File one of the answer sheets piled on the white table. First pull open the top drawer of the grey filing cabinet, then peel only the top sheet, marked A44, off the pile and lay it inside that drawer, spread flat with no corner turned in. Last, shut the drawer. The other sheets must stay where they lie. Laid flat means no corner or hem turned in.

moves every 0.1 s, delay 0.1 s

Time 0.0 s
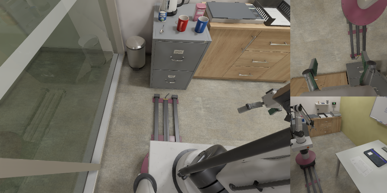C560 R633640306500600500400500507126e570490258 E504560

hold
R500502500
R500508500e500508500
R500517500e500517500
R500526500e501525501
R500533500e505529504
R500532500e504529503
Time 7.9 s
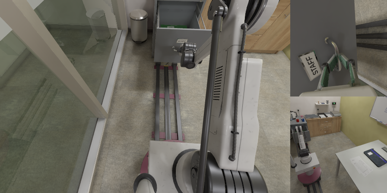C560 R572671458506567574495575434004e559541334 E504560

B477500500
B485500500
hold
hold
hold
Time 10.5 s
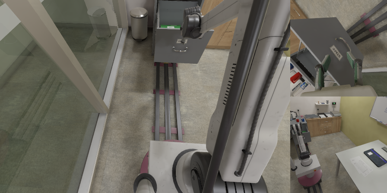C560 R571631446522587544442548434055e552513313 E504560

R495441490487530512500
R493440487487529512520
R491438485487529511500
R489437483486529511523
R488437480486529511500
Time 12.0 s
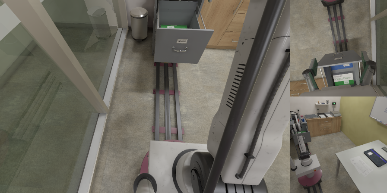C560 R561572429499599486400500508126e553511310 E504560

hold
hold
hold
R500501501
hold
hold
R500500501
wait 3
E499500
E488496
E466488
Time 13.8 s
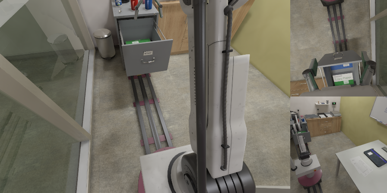C551 R473576436505599487406500465126e515514324 E479551

E337442
E339443
E350446
E369453
E394462
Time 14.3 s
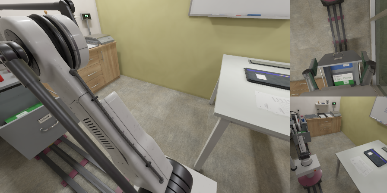C534 R327582347513599495463500407126e438520303 E431534

E426474
E458485
hold
hold
hold
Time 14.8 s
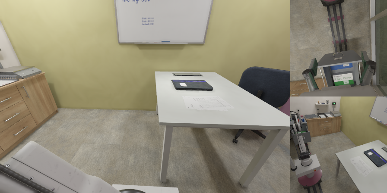C527 R298585286514599499495500400126e417523280 E412527

hold
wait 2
E503501
E519504
E547510
E580516
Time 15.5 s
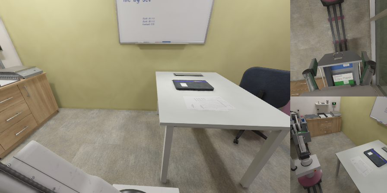C528 R302585298514599498488500401126e421523285 E416528

E611522
E635527
E650530
E654531
E646530
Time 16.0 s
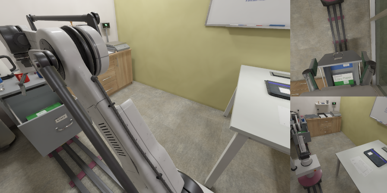C536 R393582407510599490428500431126e476520321 E456536

E628526
E601521
E566514
hold
hold
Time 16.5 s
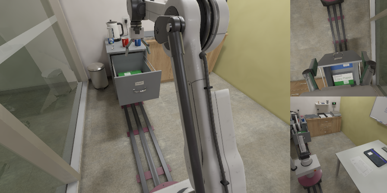C542 R495579436504599487403500475126e525517320 E485542

hold
hold
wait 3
B500500498
B498500493
B495500487
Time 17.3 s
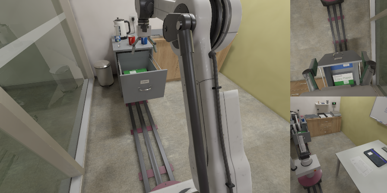C542 R498579436503599486403500477126e527517320 E486542

B492500480
B489500473
B487500466
B484499460
B481498455
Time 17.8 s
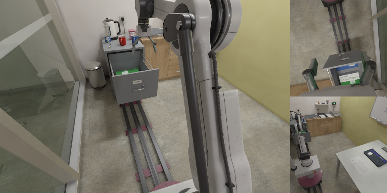C542 R498579436503599486403500477126e528517320 E486542

B478497449
B475496443
B473495438
B470493434
B468491430
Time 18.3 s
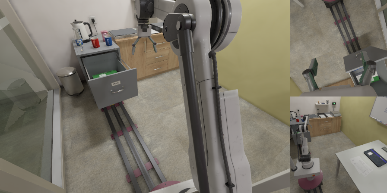C542 R498579436503599486403500477126e529517319 E486542

B465488426
B464485423
B463483420
B462480417
B463476416
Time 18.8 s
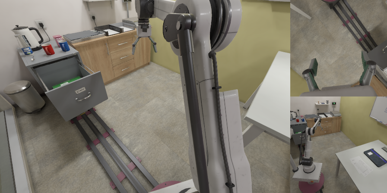C542 R498579436503599486403500477126e531517319 E486542

B463473415
B464471414
B466468414
B469467414
B471466415
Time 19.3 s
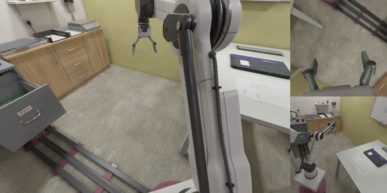C543 R498579436503599486403500477126e531517320 E486542

B475465417
B478464419
B481465421
B484466424
B487468428
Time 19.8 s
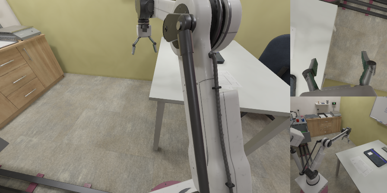C542 R498579436503599486403500477126e530517320 E486542

B490470432
B492472436
B494474441
B496477447
B498480452
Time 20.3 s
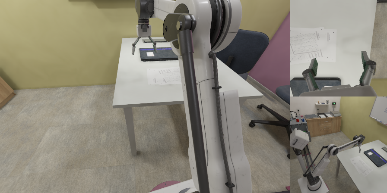C542 R498579436503599486403500477126e529517320 E486542

B499483458
B499486464
B499488470
B500491477
B500494484
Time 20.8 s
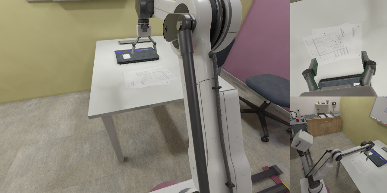C542 R498579436503599486403500477126e527517320 E486542

B500497490
hold
hold
hold
hold
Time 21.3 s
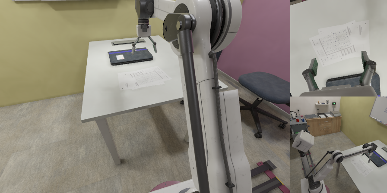C542 R498579436503599486403500477126e526517320 E486542

hold
R512512516503498501469
R524524532505496502460
R534535545508495502460
R537538549508494502460
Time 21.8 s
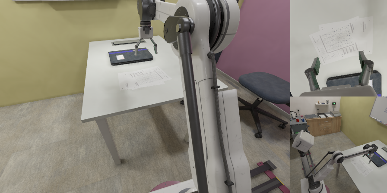C542 R503585444502600491403500474102e528520324 E486542

R537541549509493502460
R537544549508493502460
R535547546505492502460
R533549543503492501460
R528549537502492500460
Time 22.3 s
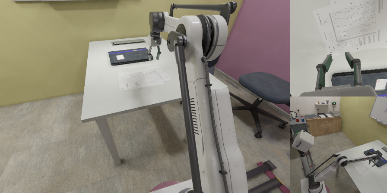C542 R517602462500600499407500464030e533531336 E486542

R523545529501493500469
R515536519
R508527510
R504519504
R501516501
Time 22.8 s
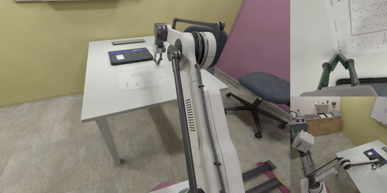C542 R524616470500600500409500459000e535540343 E486542

R501512501
R500506500
hold
hold
R498503510
R495502519
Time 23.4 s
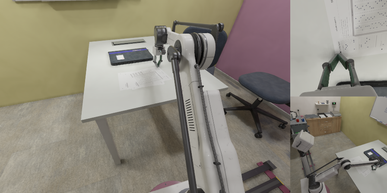C542 R524618471500600500409500459000e535541344 E486542

R494502525
R494501524
R495498518
R496493512
R496485506
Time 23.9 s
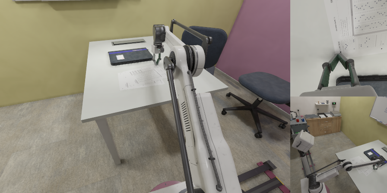C542 R522618479500600500409500459000e534554351 E486542

R493478500501500500518
R481479492
R469484485500500500534
R459489480
R457493479
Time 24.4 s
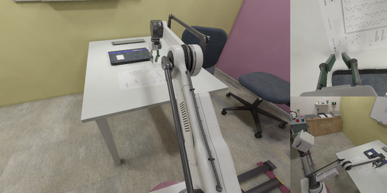C542 R514611476500600500409500459034e530549348 E486542

R468495484
R481498490
hold
hold
hold
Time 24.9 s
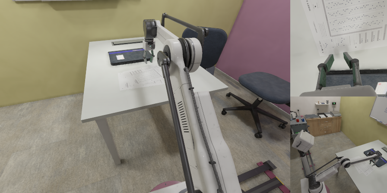C542 R506610472500600500409500459034e527545345 E486542

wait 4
R500499500
hold
hold
hold
R500508497
R500515495500499500500
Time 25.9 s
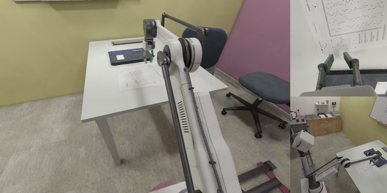C542 R506610471500600500409500459034e527544345 E486542

R500519495
R500518497
R500517499
R500515500
R500511500
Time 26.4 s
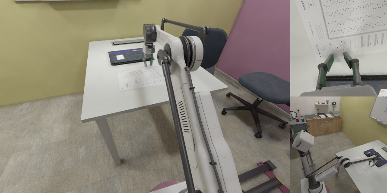C542 R506617470500600500409500458034e527543344 E486542

hold
hold
hold
R500502500500500500490
R500502500500500500490
R500502500500500500490
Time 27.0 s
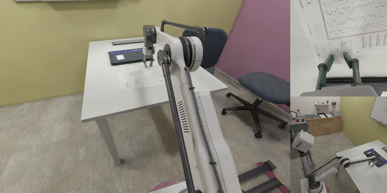C542 R506618470500600500409500458027e527543345 E486542

R500502500500500500490
R500502500500500500490
R500502500500500500492
R500502500500500500493
R500502500500500500495
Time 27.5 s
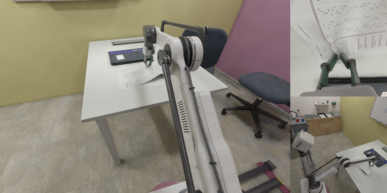C542 R506618470500600500409500458007e527543344 E486542

hold
hold
hold
hold
hold
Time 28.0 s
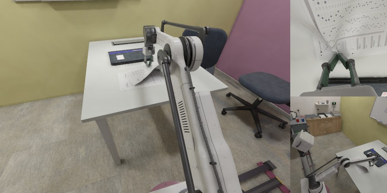C542 R506618470500600500409500458003e527543344 E486542

hold
hold
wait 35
R500496501
R500487500
R500475498
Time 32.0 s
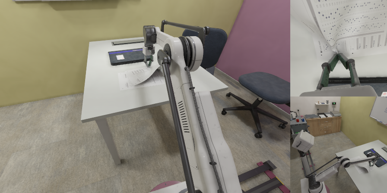C542 R506617470500600500409500458003e527543344 E486542

R499465494
R498458490
R497452485
R497448479
R497447474
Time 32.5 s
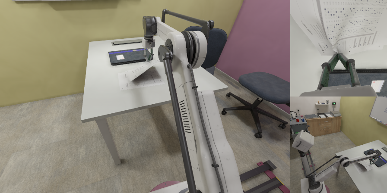C542 R505601466500600500409500458003e527537340 E486542

R497447469500501500500
R498448464500503500500
R498449458500504500500
R499450454500505500500
R499453451500505500500
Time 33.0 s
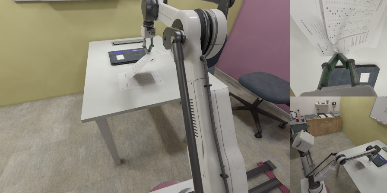C542 R504580452500600501408500461003e528521326 E486542

R500455449499505500500
R500459446499505500500
R500464443499505500500
R499471439500506500500
R499479436500507500500
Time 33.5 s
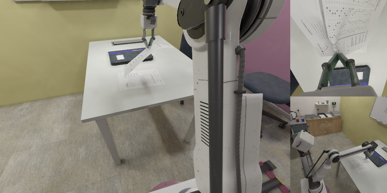C542 R503564430500600500405500468003e531506305 E486542

R500485434500507500500
R500490432499507500500
R500494443499505500500
R500497463
R500499483
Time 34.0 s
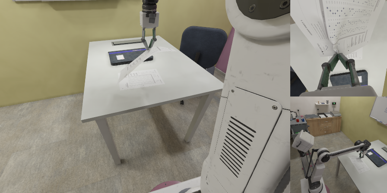C542 R503560407500600501403500476003e535497282 E486542

R500500494499501500500
hold
hold
hold
hold
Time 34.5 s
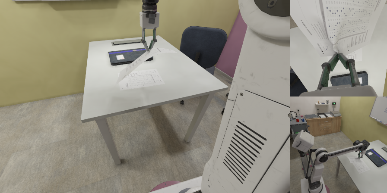C542 R503560405500600500403500476003e535496281 E486542

hold
B500502503
B500505506
B499509510
B499512514
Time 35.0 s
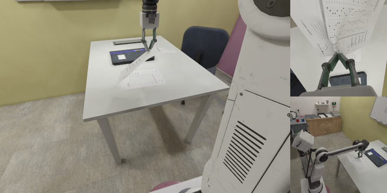C543 R503560405500600500403500476003e535497281 E486542

B500515518
B500518521
B500521525
B500525529
B500529532
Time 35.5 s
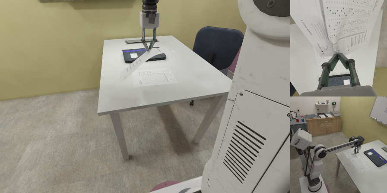C543 R503560405500600500403500476003e535497281 E486542

B501533535
B503536538
B504539542
B506543545
B508547547
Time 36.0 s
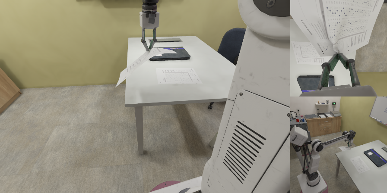C542 R503560405500600500403500476003e535497281 E486542

B510551550
B512553552
B515556555
B519558557
B522561558
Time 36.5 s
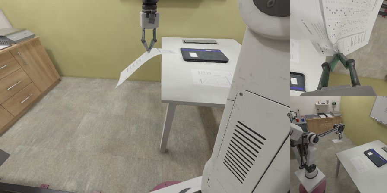C542 R503560405500600500403500476003e535497281 E486542

B525562560
B530563561
B534563563
B537564563
B541563564
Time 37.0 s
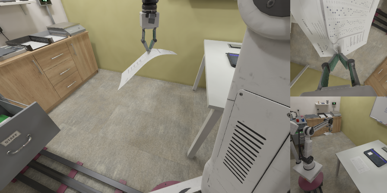C542 R503560405500600500403500476003e535497281 E486542

B545562565
B547560565
B550558565
B553554565
B555551565
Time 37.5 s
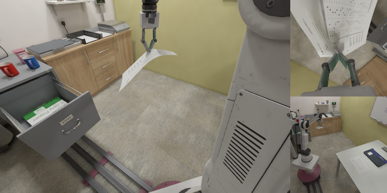C542 R503560405500600500403500476003e535497281 E486542

B556548564
B558544563
B558540562
B557536560
B557532559
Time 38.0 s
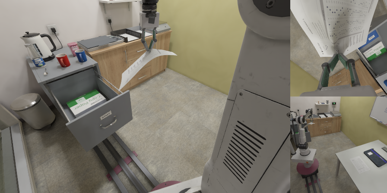C542 R503560405501600500403500476003e536497281 E486542

B556528557
B554524555
B551521553
B548518551
B546514548
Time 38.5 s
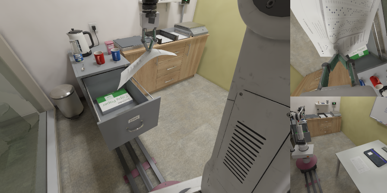C542 R503560405500600500403500476003e536497281 E486542

B543511545
B540509543
B536507540
B533506536
B529504533
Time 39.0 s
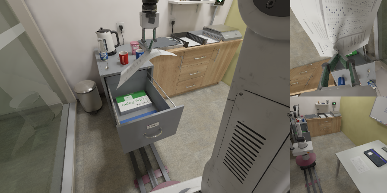C542 R503560405500600500403500476003e535497281 E486542

B526503530
B522502526
B519501522
B516501519
B513500516
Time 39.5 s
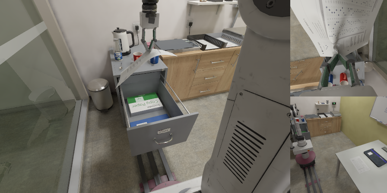C542 R503560405500600500403500476003e535497281 E486542

B509500511
B506500507
hold
hold
hold
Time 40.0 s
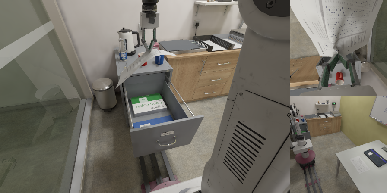C542 R503560405500600500403500476003e535497281 E486542

hold
hold
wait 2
R509520503
R519540506
R527557509
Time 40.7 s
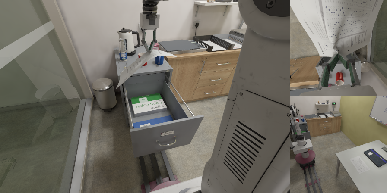C542 R505565406500600500403500477003e536497281 E486542

R529562510
R529564510500501500500
R530564510
R529565509
R527566509
